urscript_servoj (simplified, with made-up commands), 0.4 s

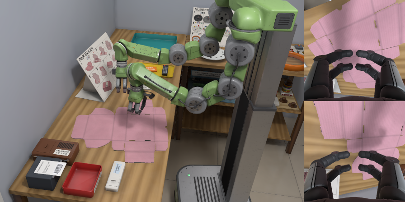R joints 4 12 43 46 151 127 44, 582 -162 107, 0 28 -96, -1 96 28, 18, tips 18 -17 130, 18 17 130, -18 17 130, -18 -17 130. L joints -16 2 36 77 126 152 25, 486 38 129, -3 -15 -99, 37 92 -15, 6, tips 18 11 130, 18 -11 131, -18 -11 131, -18 11 130. Torso joints 753. Base. Camera 454 1321 1070, -2 -82 -57, -100 1 3
right: servoj([0.0669, 0.2113, 0.7481, 0.8032, 2.6429, 2.2125, 0.7682])
right: rq_move(219)
right: set_thumb([0.018, -0.017, 0.130])
right: set_index([0.018, 0.017, 0.130])
right: set_middle([-0.018, 0.017, 0.130])
right: set_ring([-0.018, -0.017, 0.130])
left: servoj([-0.2851, 0.0387, 0.6235, 1.3508, 2.2023, 2.6537, 0.4331])
left: rq_move(243)
left: set_thumb([0.018, 0.011, 0.130])
left: set_index([0.018, -0.011, 0.131])
left: set_middle([-0.018, -0.011, 0.131])
left: set_ring([-0.018, 0.011, 0.130])
set_torso([0.753])
set_base([0.000, 0.000, 0.0000])

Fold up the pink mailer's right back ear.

left: servoj([-0.2763, 0.0299, 0.5268, 1.4805, 2.2465, 2.6087, 0.7760])
left: rq_move(244)
left: set_index([0.018, -0.011, 0.130])
left: set_middle([-0.018, -0.011, 0.130])
set_base([0.000, 0.000, -0.0002])
